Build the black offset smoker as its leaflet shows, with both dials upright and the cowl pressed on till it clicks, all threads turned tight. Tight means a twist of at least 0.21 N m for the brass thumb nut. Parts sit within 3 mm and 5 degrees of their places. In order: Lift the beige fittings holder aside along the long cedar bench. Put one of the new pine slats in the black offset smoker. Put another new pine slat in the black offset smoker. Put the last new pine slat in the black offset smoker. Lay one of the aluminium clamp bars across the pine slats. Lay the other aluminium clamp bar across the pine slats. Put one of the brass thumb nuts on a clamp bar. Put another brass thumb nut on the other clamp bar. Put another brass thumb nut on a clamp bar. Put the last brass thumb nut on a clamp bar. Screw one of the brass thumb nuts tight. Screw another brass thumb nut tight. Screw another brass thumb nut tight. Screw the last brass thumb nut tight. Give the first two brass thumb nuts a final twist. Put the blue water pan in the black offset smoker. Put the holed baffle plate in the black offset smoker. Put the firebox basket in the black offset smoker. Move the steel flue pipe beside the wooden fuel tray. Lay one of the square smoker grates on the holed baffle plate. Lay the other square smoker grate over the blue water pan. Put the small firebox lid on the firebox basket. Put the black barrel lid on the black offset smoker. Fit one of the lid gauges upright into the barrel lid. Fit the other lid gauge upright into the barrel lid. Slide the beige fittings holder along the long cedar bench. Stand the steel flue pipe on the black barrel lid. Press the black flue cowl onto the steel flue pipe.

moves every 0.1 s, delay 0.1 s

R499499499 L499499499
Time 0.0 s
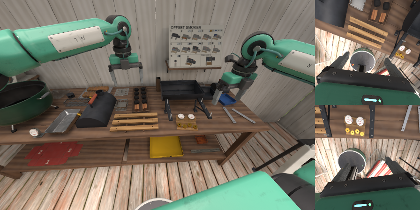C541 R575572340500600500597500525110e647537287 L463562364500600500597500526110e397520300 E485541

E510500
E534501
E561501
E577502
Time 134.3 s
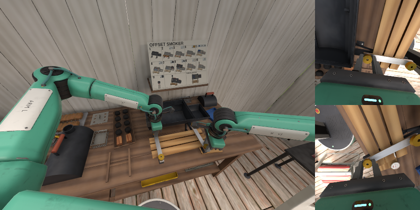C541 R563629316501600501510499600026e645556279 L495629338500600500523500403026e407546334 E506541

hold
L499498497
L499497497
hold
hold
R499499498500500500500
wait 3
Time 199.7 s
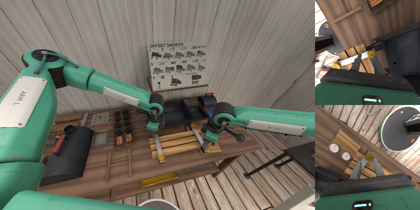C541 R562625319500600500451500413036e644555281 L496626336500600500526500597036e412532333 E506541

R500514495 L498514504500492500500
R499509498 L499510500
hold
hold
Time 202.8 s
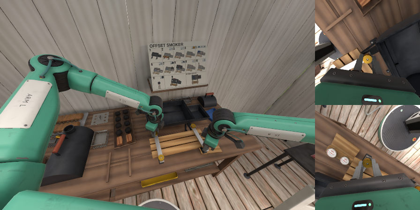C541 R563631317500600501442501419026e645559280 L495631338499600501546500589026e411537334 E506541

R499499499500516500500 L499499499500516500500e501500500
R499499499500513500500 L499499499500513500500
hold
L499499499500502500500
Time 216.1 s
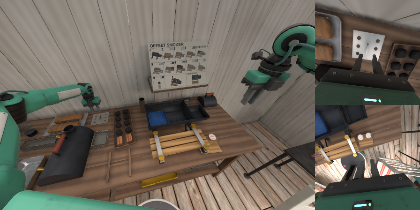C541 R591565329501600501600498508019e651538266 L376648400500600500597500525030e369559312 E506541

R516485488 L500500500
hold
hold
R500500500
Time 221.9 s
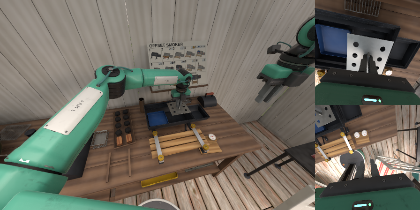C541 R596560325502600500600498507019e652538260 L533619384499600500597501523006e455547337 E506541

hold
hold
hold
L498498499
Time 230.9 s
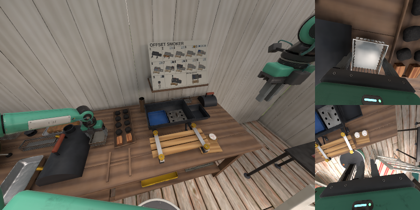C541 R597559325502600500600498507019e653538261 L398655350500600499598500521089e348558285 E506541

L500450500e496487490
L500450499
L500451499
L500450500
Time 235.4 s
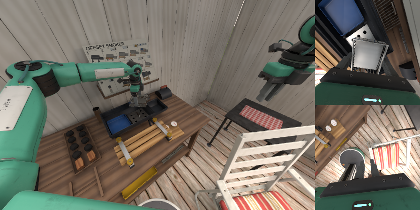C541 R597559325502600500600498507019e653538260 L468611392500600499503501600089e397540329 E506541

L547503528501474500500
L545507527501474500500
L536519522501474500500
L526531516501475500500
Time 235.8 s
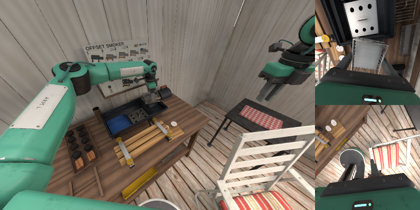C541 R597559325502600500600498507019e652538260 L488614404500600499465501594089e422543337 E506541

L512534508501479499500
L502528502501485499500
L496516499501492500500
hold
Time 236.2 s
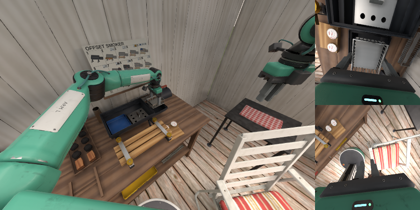C541 R597559325502600500600498507019e652537260 L493627408501600500441500580089e433552339 E506541

L498499499500500500500
hold
L499499499
hold
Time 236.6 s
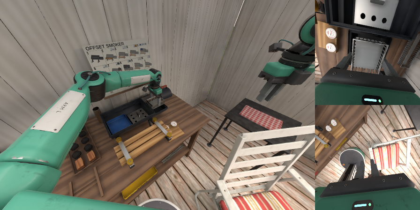C541 R597559325502600500600499507019e652538260 L493628408500600500440500580089e433553339 E506541

hold
hold
L497498498
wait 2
L499499499
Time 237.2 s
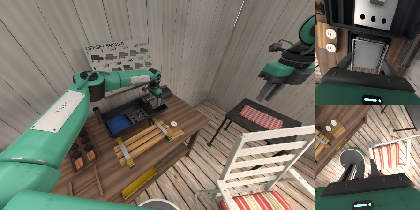C541 R597559325502600500600498507019e652538260 L493628408500600500440500580089e432553339 E506541

hold
L499505499
L500516499e507510500
L500526498499499499500e510515501
L500530498
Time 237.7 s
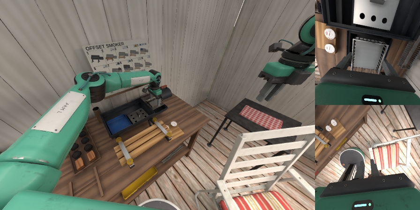C541 R597559325502600500600498507019e652538260 L493631408500600500440500580089e433554339 E506541

L499527499
L499519499
L499511499
L499508498
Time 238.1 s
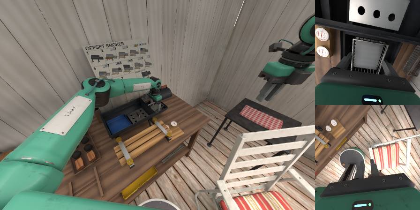C541 R597559325502600500600498507019e652537260 L493642408501600499439501579089e435560339 E506541

L499505498
hold
hold
hold
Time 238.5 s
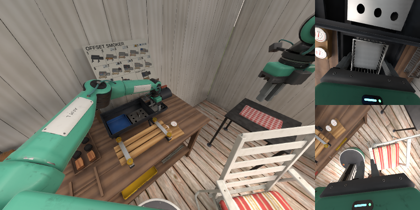C541 R597559325502600500600498507019e652538261 L493645408501600500439501579089e436562339 E506541

L499501499500500500510
L499501499500500500509
hold
hold
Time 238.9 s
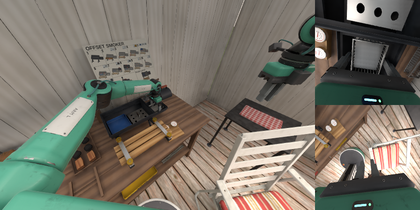C541 R597559325502600500600498507019e652537260 L493645408500600500439500579098e436562339 E506541

L498490498
L497476497
L492465490
L484459480
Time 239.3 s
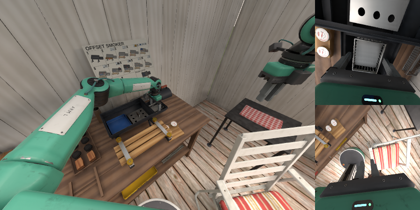C541 R597559325502600500600498507019e652537260 L492639407501600500439500579098e434559339 E506541

L478459472500500499474
L474461467
L472464465499500500500
L472466464
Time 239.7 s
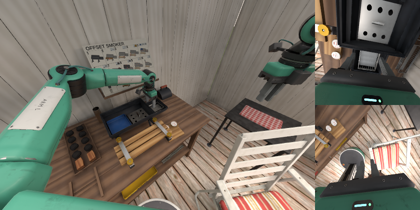C541 R597558325502600500600498507019e653537260 L484623395501600500439500580072e417546337 E506541

L470468465
L466469466e459478480
L461473468
L457477471
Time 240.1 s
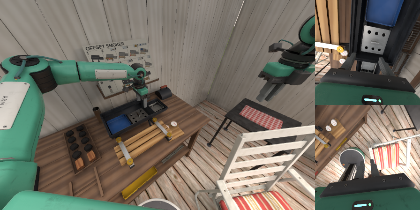C541 R597559325501600500600499507019e653538260 L471610381501600500439500580072e398536329 E506541

L454482475499506500500
L452486478499517500500
L452488480499526500500
L453489481499529501500e465503472
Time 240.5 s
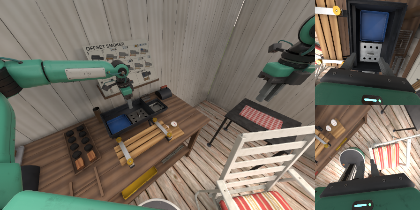C541 R597559325502600500600498507019e653538261 L451603371501600500453501588072e380533317 E506541

L454490483500530501500e468502471
L453492484500531500500
L452494486500531500500
L451496489500531501500
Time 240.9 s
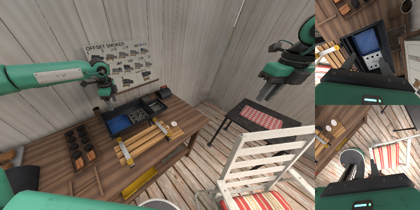C541 R597559325502600500600499507019e653538261 L431599364501600499497501600072e364535304 E506541

L451499493500531501500
L452503497499531500500
L452508502499531500500e486510481
L453512507500531501500e489508484
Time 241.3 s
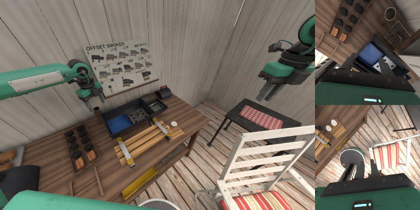C541 R597559325502600500600498507019e653538261 L411599362501600499542501591072e353541291 E506541

L456515513501530501500e494508492
L461519519500529500500
L467523527500522500500
L474527535
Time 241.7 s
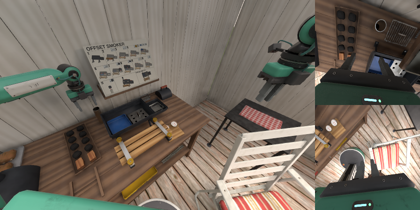C541 R597559326502600500600498507019e653538261 L392607369500600499576501565072e350545287 E506541

L482529540501503501500
L487529541
L490525536
L493520528e520505527
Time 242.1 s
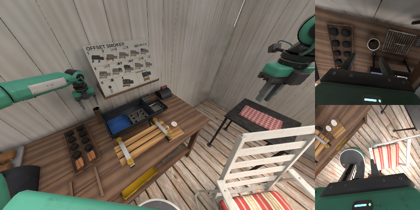C541 R597559325502600500600498507019e653538261 L384620385499600499579501561072e356548297 E506541

L496512518
L499504508
hold
hold
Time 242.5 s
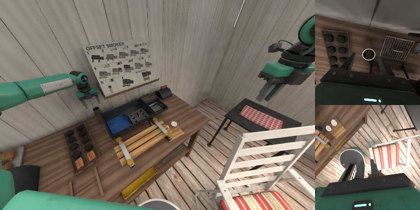C541 R597559325502600500600498507019e653538260 L382625392499600499579501561072e361549304 E506541

hold
hold
L501499499
L503499500
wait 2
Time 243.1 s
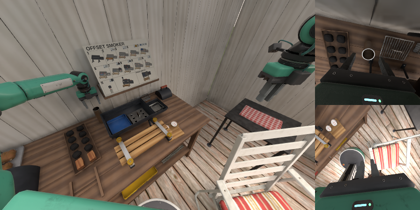C541 R597559325502600500600498507019e653538261 L383625392499600499579501561072e361549304 E506541

hold
L501510498
L501522498
L501529499500500499500
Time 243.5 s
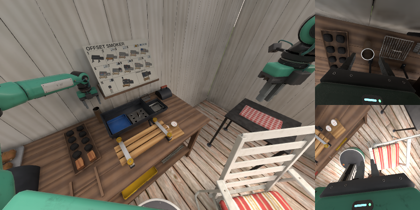C541 R597559325502600500600498507019e653538261 L383626392499600499579501561072e362550305 E506541

L501528499
L500522499
L500514498
L500506498
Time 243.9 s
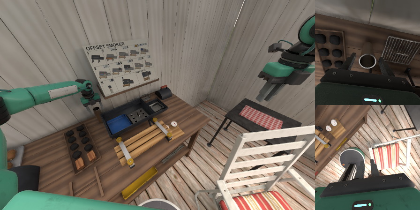C541 R597559325502600500600498507019e653538260 L383639392500600499579501561072e363555306 E506541

hold
hold
L500499499501500500460
L500499499501500500460
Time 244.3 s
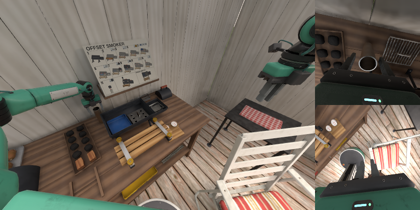C541 R597559325502600500600498507019e653538261 L383640392500600499579500561072e363556306 E506541

L501499499500500500460
L501499499500500500460
L501499499500500500490
L500499499500500500490
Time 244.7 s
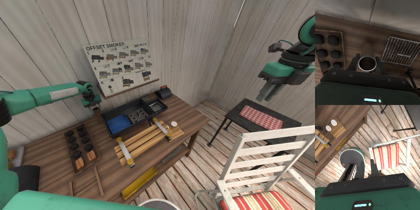C541 R597559325502600500600498507019e653538261 L383640392500600500579500561047e363556306 E506541

L500499499500500500490
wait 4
L500484499500499500500
L498470498500498500500
L489465491500495500500e492484489
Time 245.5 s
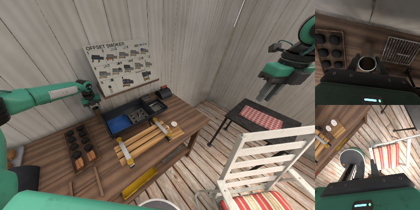C541 R597559325502600500600498507019e653538260 L383636392500600500579501562047e363555306 E506541

L478470482500491500500e486487482
L467480475500488500500
L460492469500487500500
L457498467500488500500
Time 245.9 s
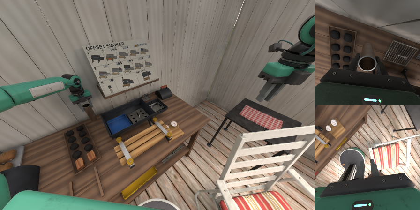C541 R597559325502600500600498507019e653538261 L372626384500600500569501572047e356550297 E506541

L457498467500488500500
L457498468500488500500
L458498468500488500500
L457498468500488500500
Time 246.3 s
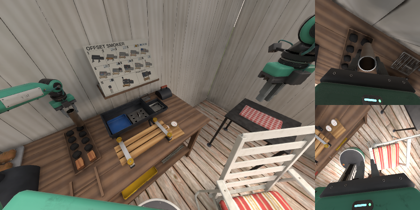C541 R597559325502600500600498507019e653538261 L354626370500600500555500584047e347552281 E506541

L457498467500488500500
L457499467500488500500
L458499468500488500500
L458498468500488500500
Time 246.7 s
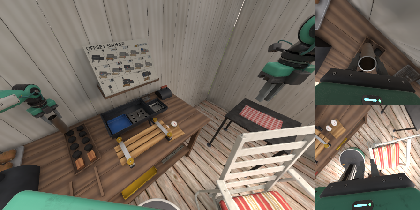C541 R597559326502600500600498507019e653538261 L335626357500600500539500592047e341556267 E506541

L458499467500488501500
L459501468500488501500
L462503470500489500500
L471508477500491500500
